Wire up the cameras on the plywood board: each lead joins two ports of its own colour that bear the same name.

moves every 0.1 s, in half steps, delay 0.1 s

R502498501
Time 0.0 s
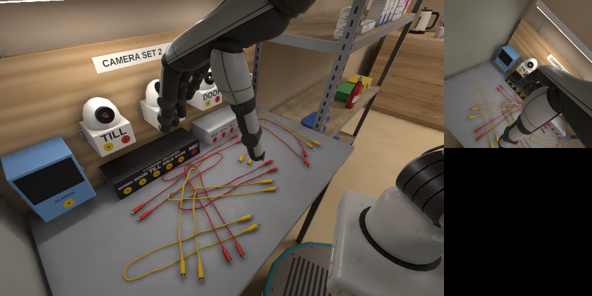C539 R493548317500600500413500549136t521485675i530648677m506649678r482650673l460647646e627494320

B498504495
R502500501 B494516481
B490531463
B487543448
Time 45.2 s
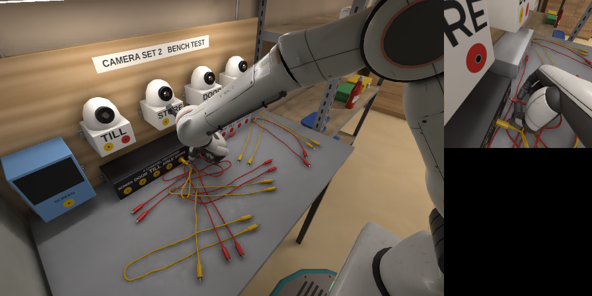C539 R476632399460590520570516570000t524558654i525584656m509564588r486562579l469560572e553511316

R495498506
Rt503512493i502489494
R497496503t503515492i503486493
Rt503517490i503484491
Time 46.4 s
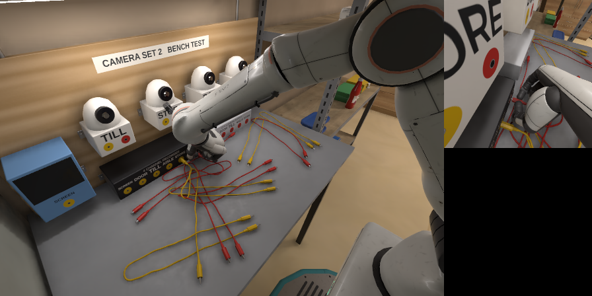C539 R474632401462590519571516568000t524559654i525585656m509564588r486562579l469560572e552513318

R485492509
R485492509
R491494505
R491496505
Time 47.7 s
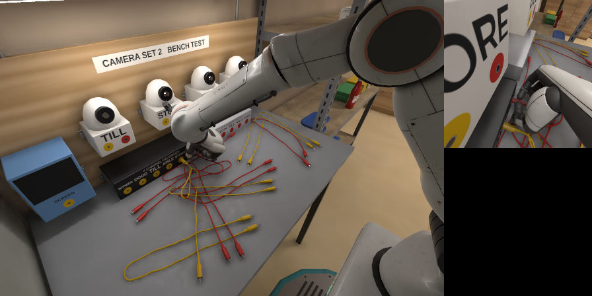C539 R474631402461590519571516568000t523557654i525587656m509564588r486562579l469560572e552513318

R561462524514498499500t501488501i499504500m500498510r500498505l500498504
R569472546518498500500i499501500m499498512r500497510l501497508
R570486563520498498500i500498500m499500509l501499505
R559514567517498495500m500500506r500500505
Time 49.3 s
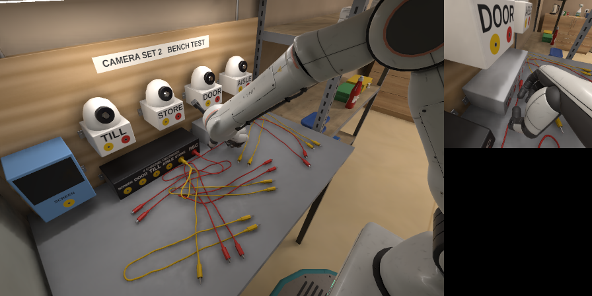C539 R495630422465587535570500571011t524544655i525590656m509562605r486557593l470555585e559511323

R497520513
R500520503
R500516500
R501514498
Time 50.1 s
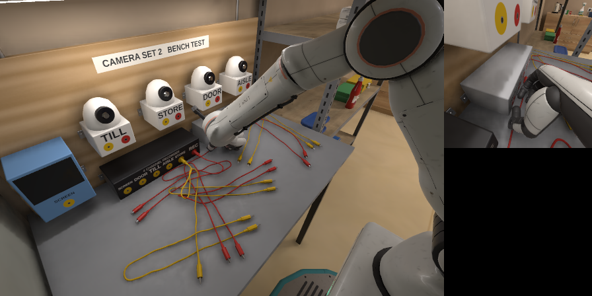C539 R494637425464587535569500572011t525544654i525590656m509562605r486557593l470555585e556514326

R533502465500482500500
R537502461500482500500
R534502461499484502500t498499500
R531502466499484502500
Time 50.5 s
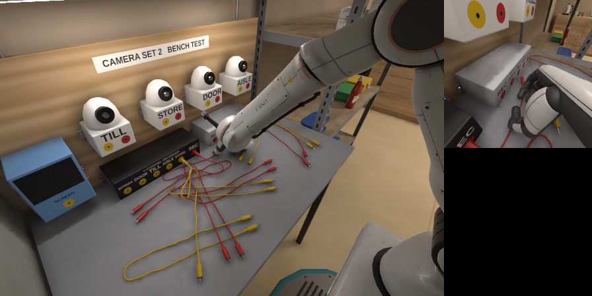C539 R500637418460586531560499580011t526544655i525589657m509562605r486557593l470555585e562509322

R523502475498488499500
R515500484
R511484496500506500500
R512466505500518500500
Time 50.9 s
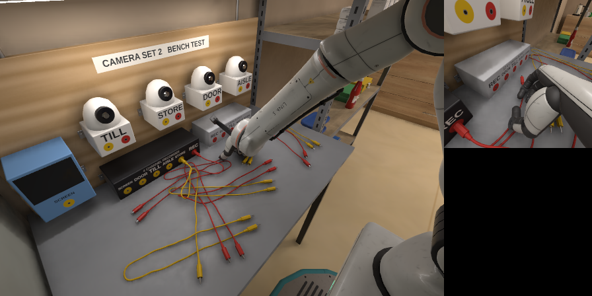C539 R504637412458587527553500585011t525544654i525589657m509562605r486557593l470555585e567505320

R512460510500528500500
R512468510500534500500
R514480511500536500500t501500500
R515490513500536500500
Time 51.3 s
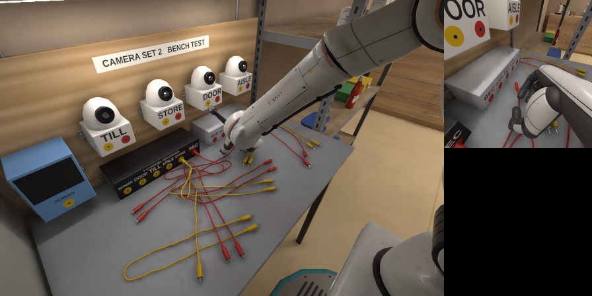C539 R507630414463586534568500573012t524543655i525590657m509562605r486557593l470555585e567504317

R514496514500538500500
R513496513501538498500
R513498513501536498500
R513498513500536500500
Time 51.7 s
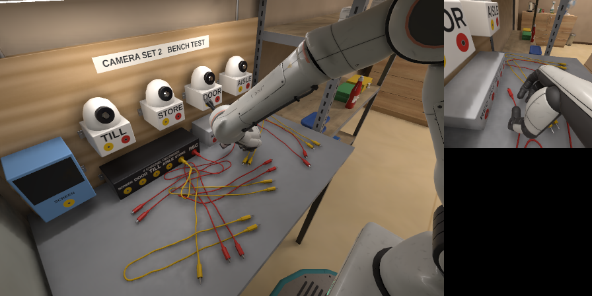C539 R510628418474586543586500552012t525543655i525590657m509562605r486557593l470555585e562508320

R513498513500536500500
R513498513501532498500
R511500509501524498500
R508500506500516500500
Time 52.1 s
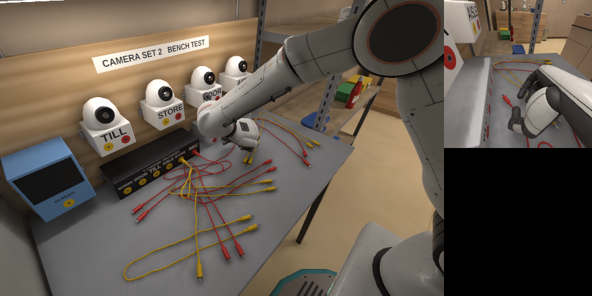C539 R513628421484586549595500530012t525543655i525590657m509562605r486557593l470555585e556513324

R504498501500508500500
hold
hold
hold
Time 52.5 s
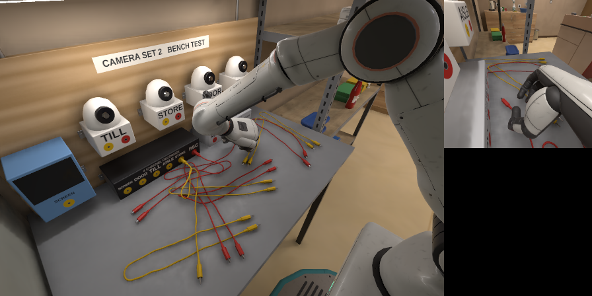C539 R514628422490586550598500520012t525543655i525590657m509562605r486557593l470555585e554515326

R502508523499494502500t499497500i499503499
R501516542499486502500
R502520548497482500500t500497500
R500520544500482500500i500501500
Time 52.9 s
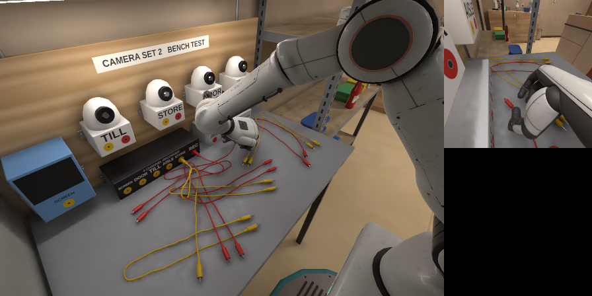C539 R514630426487586549597500525015t524541655i524592656m509562605r486557593l470555585e554517328

R501520527500488500500
R502520507
R503518500
R501516498
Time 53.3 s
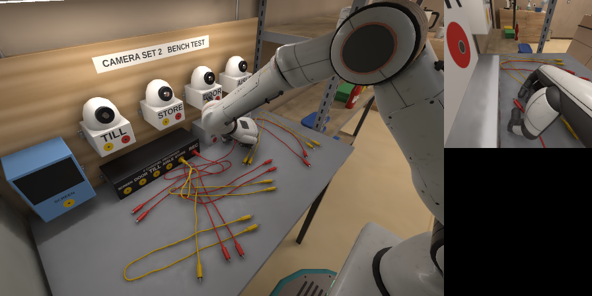C539 R514635432484587547594500533017t524539655i524593656m509562605r486557593l470555585e554519331

R501508498
R501504498
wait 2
Rt500505501i500496501
hold
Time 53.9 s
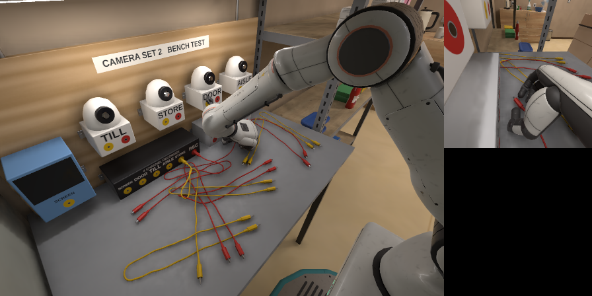C539 R514637432483587547594500533017t525540654i525593656m509562605r486557593l470555585e554520332

Ri500496500
Rt499503500i500495500
hold
Rt499502500i501496500
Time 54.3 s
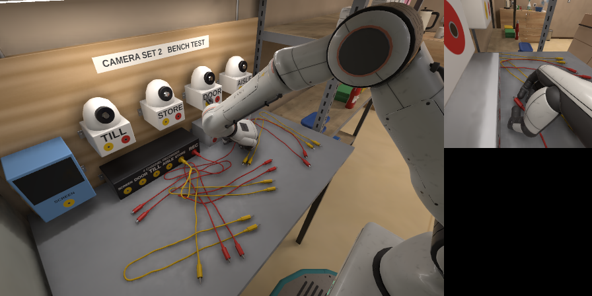C539 R514637432483587547594500533009t525544655i525588656m509562605r486557593l470555585e554520332

Rt499503500i501495500
hold
Rt499504500i500495500
Ri499500500
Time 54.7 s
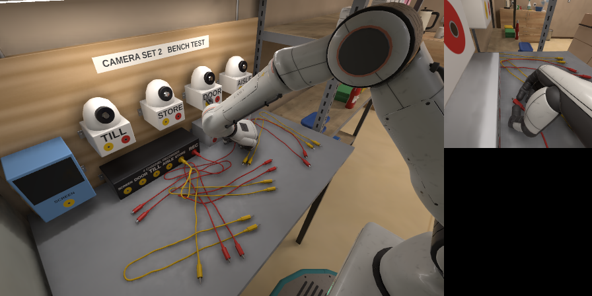C539 R514637432483587547594500533005t526547654i526583656m509562605r486557593l470555585e554520332

Rt499503498i500496498l500500499
Rt501512494i503487493m500500496r500501497l500501497
Rt502521489i505479487r500500496l501500496
Rt502522489i504479487m500500495r500500496l501501496
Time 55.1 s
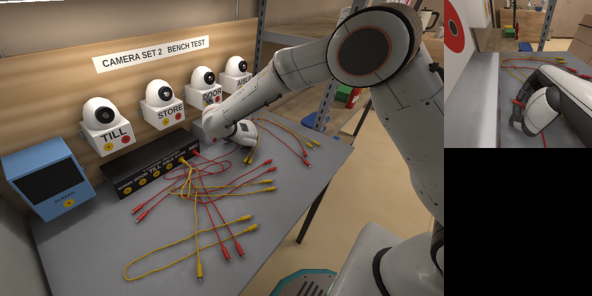C539 R514637432483587547594500533000t525550653i526579655m509562604r486557593l470556584e554520332

Rt503524489i505478487m500500495r500500496l501501496
Rr500500496l501501496
Ri505478486m500500496r500501496
Ri505477485m500500496r500501496l500501497
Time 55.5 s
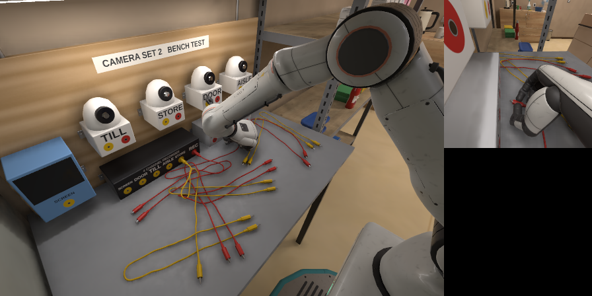C539 R514637432483587547594500533000t524552653i526578656m509562597r486557587l470557578e554520332

hold
R503496500m500500496r499501496l500501497
R503488497502498501500
R499476489502494501500t504522488i504479486m500501497r499501497l500501498
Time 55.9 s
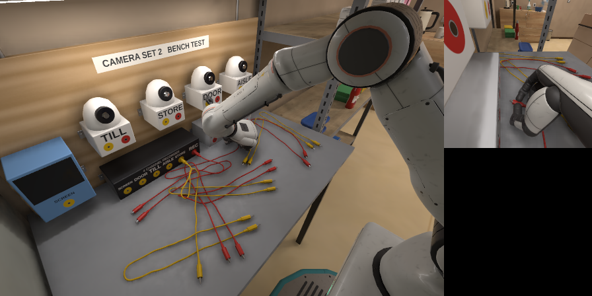C539 R514637432483587547594500533000t524552653i526578656m509562593r486558583l470558575e554520332

R493468476502488501500t504518491i504483489m500501497r500502497l500501498
R489472466500478500500t503514494i502486492m500501496l500501497
R486484457497470497500t503510496i502490495m500501497r500502498l500501498
R482494452495466496500t503511495i502489494m500501499r499502499
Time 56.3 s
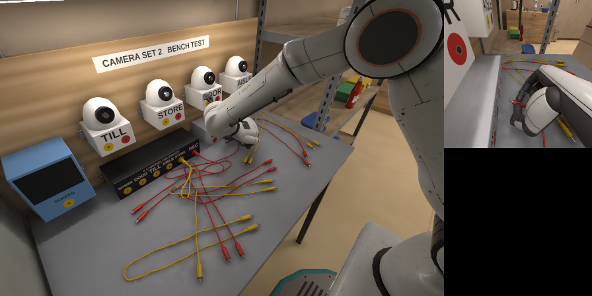C539 R512632428479586546591500542000t524552653i526578656m510564588r486560579l469559571e558514327

R480502452495464496500t503514494i503487492m500500501r499501500l500500501
R471504463496466499500t503517492i503484490
R456502485497470500500t504519490i504482488m500500501r500500501
R460502498499480502500t504522488i501479486m500500501
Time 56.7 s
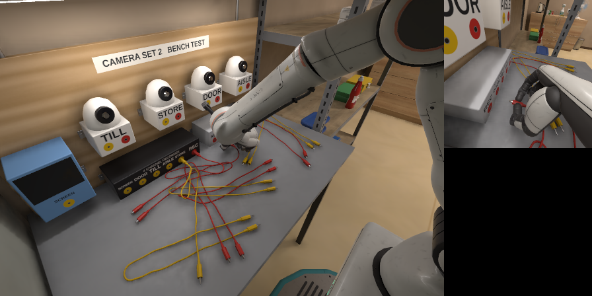C539 R506632418470588536577500564000t524552654i529578656m510564588r485561578l468560571e562508321

R482500500t505524486i501477484
hold
Rt505522488i504479486
R503498500t505518491i503483489m500501499r500501499l501500499
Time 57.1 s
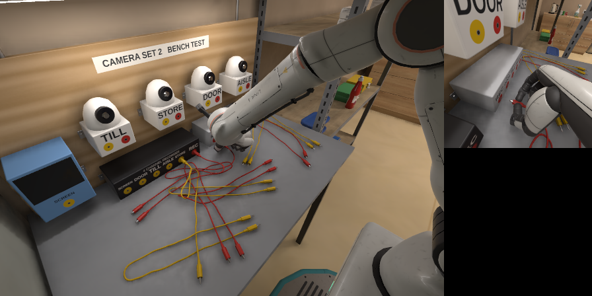C539 R501632417467588533571500571000t524552654i527577656m509564589r486561579l468560572e561509321

R502498501500498500500t504514493i502487492m500501497r500502497l500501498
Rt504510496i502491495m500501498r500502498l500501499
R497498503498500499500t503510496m499500500r499500500l501500500
R490498510495500496500m500499502l501499501
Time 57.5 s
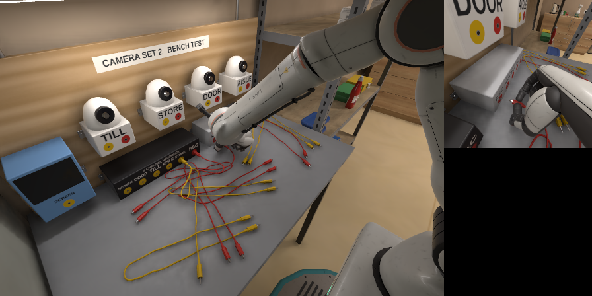C539 R501632418466588533570500571000t525552654i526578656m510565586r486562577l468561570e561509321

R484500513494500492500
R483500514494498492500
R486498511495498496500
R491496511r500500501l501500501
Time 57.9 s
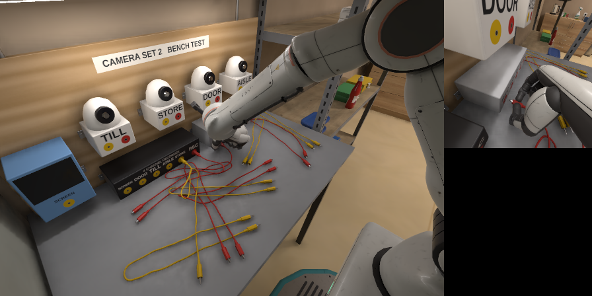C539 R498633420470591529570500571000t526551654i527578656m509564588r485562578l468560571e558511323

R492496509500500500500
R494498508m500500501
R493500505
Rt503511494i502489493
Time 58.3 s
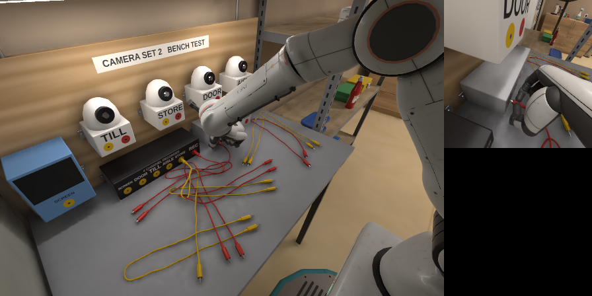C539 R496633422471592528570500572000t525552654i527578656m509564588r485562579l468560572e557513325

Rt503514493i502486492
R499496502t504517491i503484490
Rt504520489i504481488
Rt505523487i505479486
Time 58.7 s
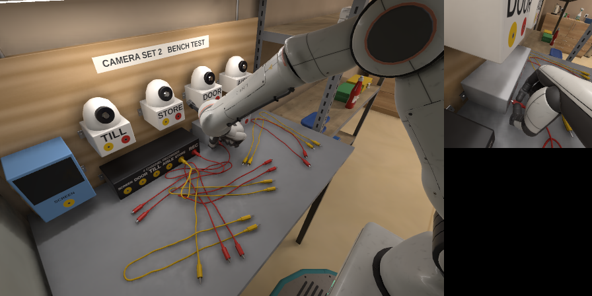C539 R495633422471592528570500572000t525551654i526578656m509564589r485562579l468560572e557513325

R499492502t505524486i505478485
R499488502
R496488502
R492486504
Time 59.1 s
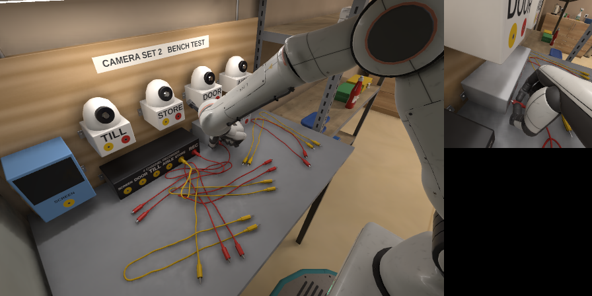C539 R495633422471592528570500572000t525552654i526578656m509564589r485562579l468560572e557513325

R489488507
R488492508
R485490509
R482486509
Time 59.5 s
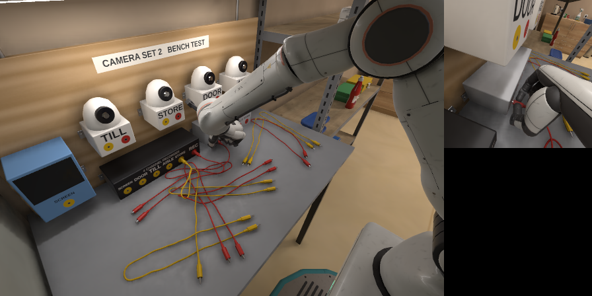C539 R494632423472592527570500572000t525552654i526578656m509564589r485562579l468560572e556514325

R486490507
R491492505t503524486i505477484
hold
hold
R497494503t502512494i503487493
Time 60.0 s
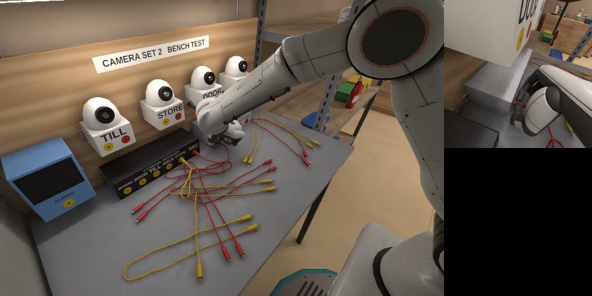C539 R494632423472592528570500571000t524552654i526578656m509564589r485562579l468560572e556514326

R502496501t501500500i500499500
Rt500499500i499501500
R501494498t500498500i499502500
R512486489500500503500t500498500i500502500
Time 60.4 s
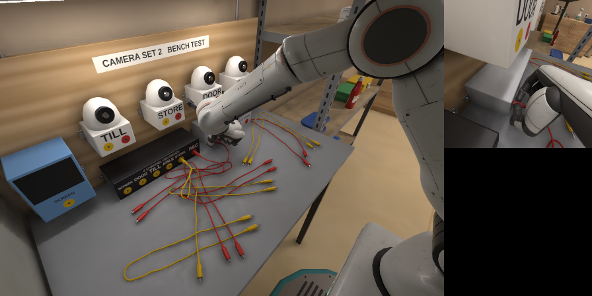C539 R494632424471592528570500572000t524551654i526579657m509564589r485562579l468560572e556514325

R522476479504500508500t500497500i500503500
R527470476506500521500t500492500i499510499m500498506r500497504l501498505
R529474474507500532500i499509500m500499508r500498504l500499505
R527478476504500537500t500496501i499506500m499500508r500497509l502496506
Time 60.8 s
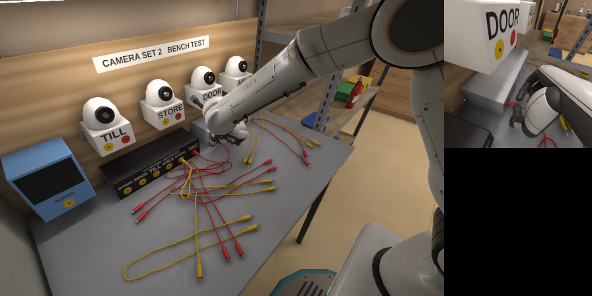C539 R497628420464588530570504572006t524547654i526584656m509563591r485560581l468559573e562508321

R525482476501502537500m499500508r500499506l501498506
R523484478498504537500m500499507l500500504
R523486478494504536500m500500503r500500503l500500504
R522486479488504537500m500500503r500500503
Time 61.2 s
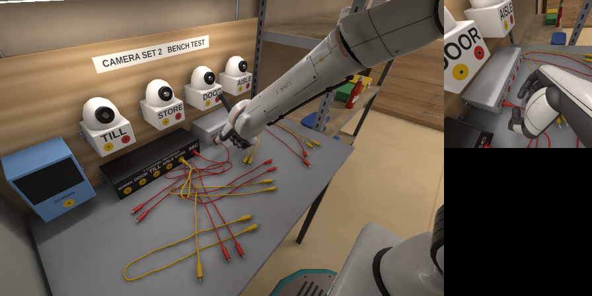C539 R501623415442574533567522571012t524543655i525591657m509562602r485558589l469556581e573501315

R521488481486504535500r500500503
R521488481483504533500r500500502l501500501
R519488480482504532500m500500501r500499502
R518488481480506530500
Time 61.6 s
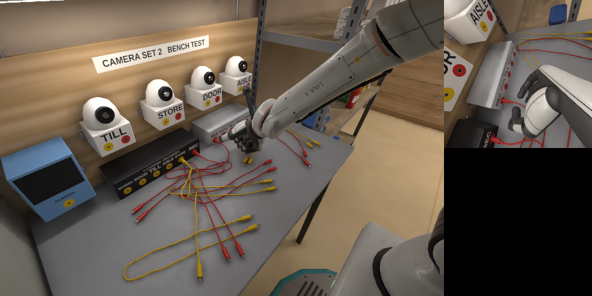C539 R504620411424559529560546565012t524543655i525591657m509562605r486558592l469556584e581498312

R518492481476506529500
R518492484473506527500
R518492484473508524500
R518492481471508520500
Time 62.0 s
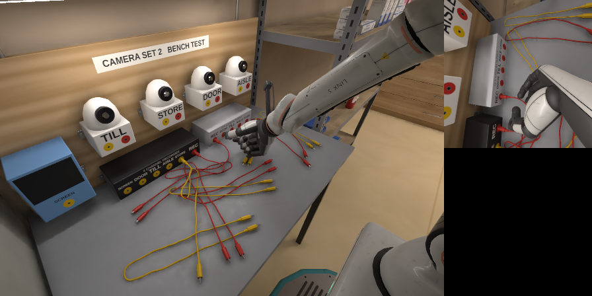C539 R507617407414545524550569552012t524543655i525591657m509562605r486557593l469556584e587496309

R518492481468508517500
R518490481467508515500
R517490483467508512500
R517490483465508508500
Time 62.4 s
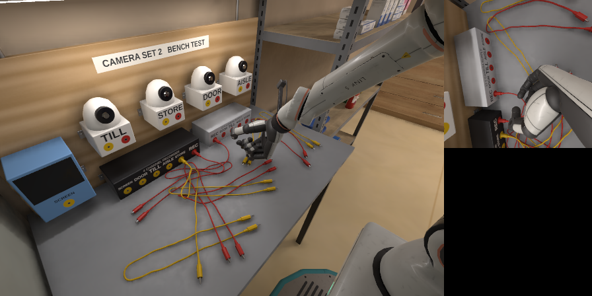C539 R510615403410538521543584534012t524543655i525591657m509562605r486557593l469556584e591495307

R515490481463508504500
R515490481464510499500
R515490481464510494500
R514490483468510489500
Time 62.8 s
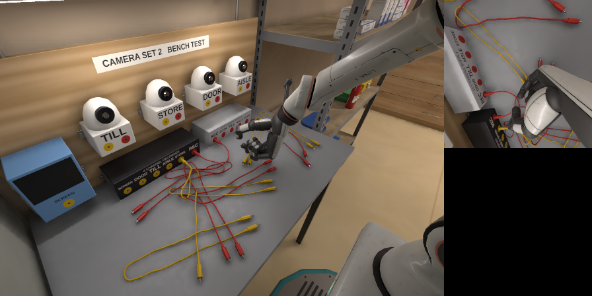C539 R514613397410540518541591503012t524543655i525591657m509562605r486557593l469556584e592494307

R514492483469510485500
R514494483471510482500
R513494485474512478500
R511496483476512475500
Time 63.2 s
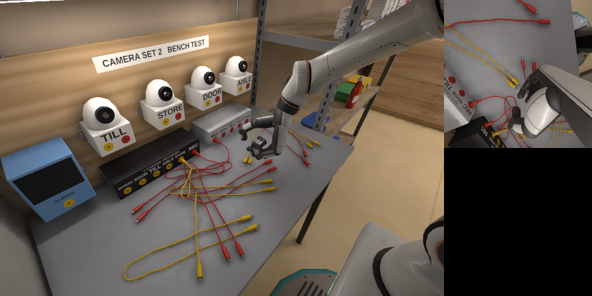C539 R518612393417553515549584477012t524543655i525591657m509562605r486557593l469556584e592495308

R508498484479512472500
R508498484483512470500
R507500485486512470500
R507504485487512469500
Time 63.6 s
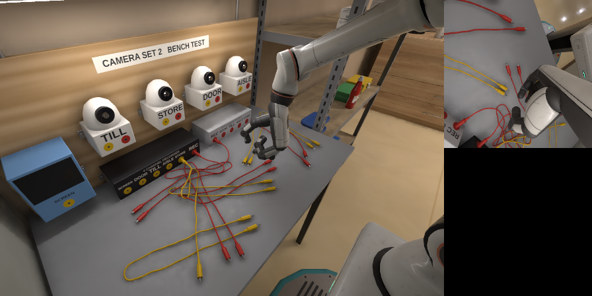C539 R522613389431571513562567458012t524543655i525591657m509562605r486557593l469556584e589496311

R505506484490514468500
R504506485494514467500
R504508485495512465500
R504510485497512466500
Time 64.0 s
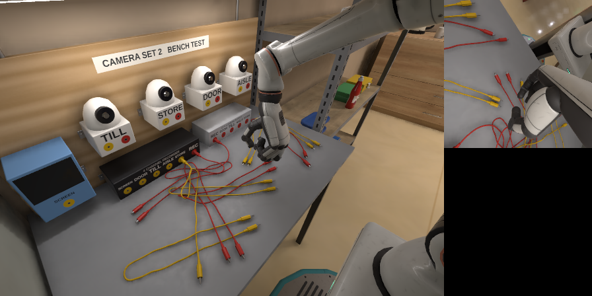C539 R526615386452587513570547446012t524543655i525591657m509562605r486557593l469556584e583498315

R504512485499514466500
R505514488502514466500
R505516488504514464500
R505518488505512465500
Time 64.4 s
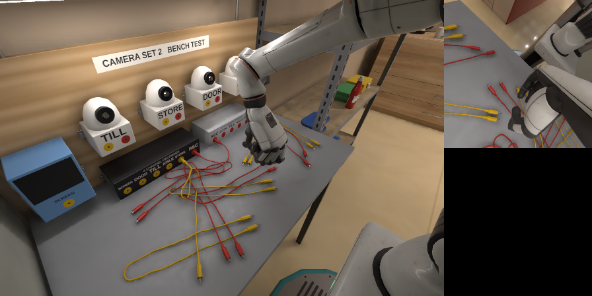C539 R529618383479596516574527438012t524543655i525591657m509562605r486557593l469556584e575502319

R503518490507512467500
R506520492509512466500
R508524494511512468500
R509530495510512469500
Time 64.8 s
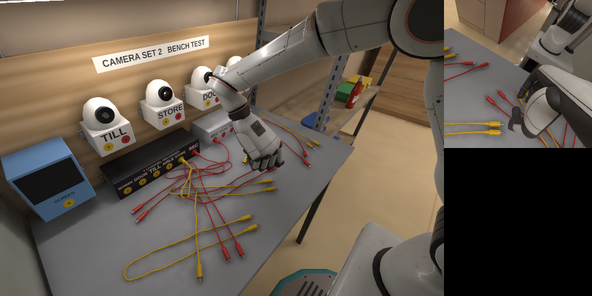C539 R531621381503598520572512432012t524543655i525591657m509562605r486557593l469556584e565508324

R509534495508510471500
R507524498505506481500
hold
hold
